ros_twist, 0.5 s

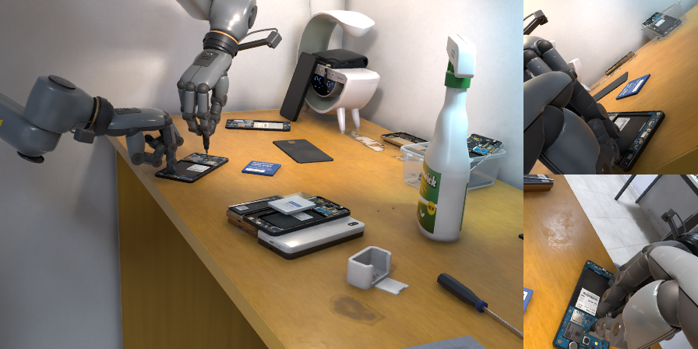R 551 -145 66, 1 0 -100, -97 -26 -1, 1, tips 17 37 123, 24 54 124, 6 55 124, -14 43 56. L 466 -154 16, 47 -13 -87, -84 22 -49, 0, tips 24 -44 81, 23 -41 121, 6 -44 75, -13 -40 67. Base. Camera -174 -1048 377, 65 68 -32, 73 -68 4

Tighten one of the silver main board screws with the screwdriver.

right_twist: {linear: {x: -0.001, y: 0.000, z: -0.002}, angular: {x: 0.00, y: 0.00, z: 0.00}}
right_gripper: {position: 0.000}
right_thumb: {thumb_x: 0.000, thumb_y: 0.002, thumb_z: 0.000}
right_index: {index_x: 0.000, index_y: -0.002, index_z: -0.002}
right_middle: {middle_x: 0.000, middle_y: -0.002, middle_z: -0.002}
right_ring: {ring_x: 0.000, ring_y: 0.000, ring_z: 0.000}
left_twist: {linear: {x: 0.001, y: 0.000, z: 0.003}, angular: {x: 0.00, y: 0.00, z: 0.00}}
left_gripper: {position: 0.000}
left_thumb: {thumb_x: 0.000, thumb_y: 0.000, thumb_z: 0.000}
left_index: {index_x: 0.000, index_y: 0.000, index_z: 0.000}
left_middle: {middle_x: 0.000, middle_y: 0.000, middle_z: 0.000}
left_ring: {ring_x: 0.000, ring_y: 0.000, ring_z: 0.000}
cmd_vel: {linear: {x: 0.000, y: 0.000}, angular: {z: 0.000}}
